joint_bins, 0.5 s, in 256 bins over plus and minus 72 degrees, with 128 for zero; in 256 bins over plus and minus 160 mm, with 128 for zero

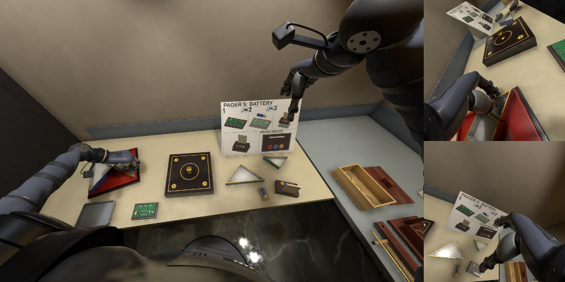R joints 88 35 -53 117 65 -113 66, 492 -127 447, 0 0 -100, 100 0 0, 96, tips 15 -12 123, 21 106 124, 4 106 125, -13 107 122, -28 104 102. L joints -14 60 5 82 103 -65 -77, 395 471 41, 1 -7 -100, -59 81 -7, 1, tips 14 -39 125, 24 -54 126, 5 -56 125, -10 -43 56, -22 -42 51. Torso joints 771. Base. Camera 126 15 678, 63 12 -76, 19 -98 0

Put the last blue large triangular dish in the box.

128 128 128 128 128 128 128 255 128 128 128 128 128 128 128 128 128 128 128 128 128 128 128 128 128 128 128 128 128 128 40 128 134 128 128 122 128 128 124 128 128 129 133 129 130 132 128 128 128 128
